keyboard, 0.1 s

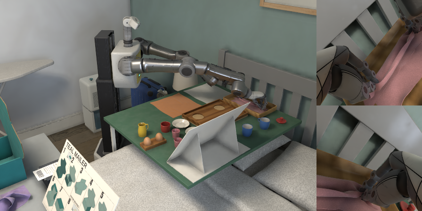R 654 950 1766, 37 93 5, 92 -38 12, 0, tips 18 47 134, 27 55 136, 4 52 135, -11 51 132. L 545 949 1919, 20 98 2, -97 20 -12, 0, tips 20 -55 130, 28 -62 136, 5 -59 135, -11 -53 132. Base. Camera 978, -1 47 88, 100 1 0

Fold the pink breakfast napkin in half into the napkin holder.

R> r5 q1 l1 L> r4 l1
